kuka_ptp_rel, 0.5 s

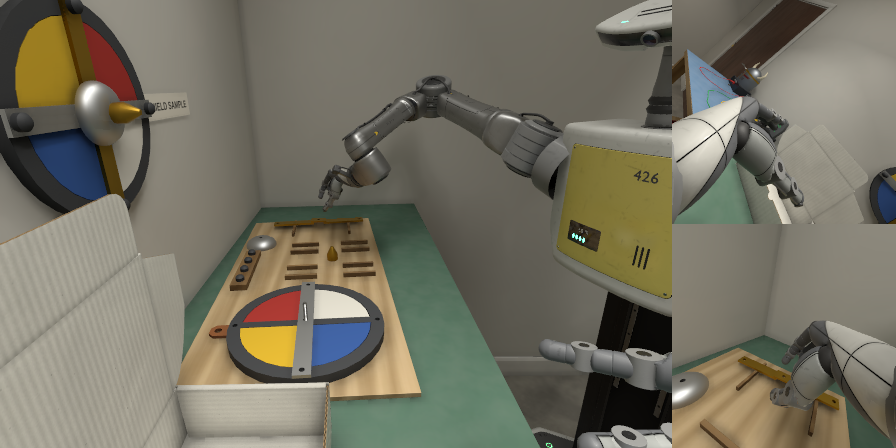R joints 106 106 -118 122 -143 91 -40, 478 -624 130, 42 -36 -83, -8 -93 36, 28, tips 14 20 134, 16 81 136, 7 47 80, -11 43 71. L joints 5 29 26 144 -152 59 -81, 538 296 250, 81 -59 2, -58 -81 -9, 104, tips 9 10 133, 25 -112 135, 6 -113 135, -11 -113 131. Torso joints 651. Base. Camera 747 447 452, -26 -90 -34, -96 29 -4

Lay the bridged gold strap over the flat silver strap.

R: PTP_REL {A1 -1.04, A2 8.98, A3 2.20, A4 -7.76, A5 6.08, A6 -11.39, A7 -3.70}
L: PTP_REL {A1 0.05, A2 -0.02, A3 -0.07, A4 -0.06, A5 -0.06, A6 0.00, A7 -0.02}
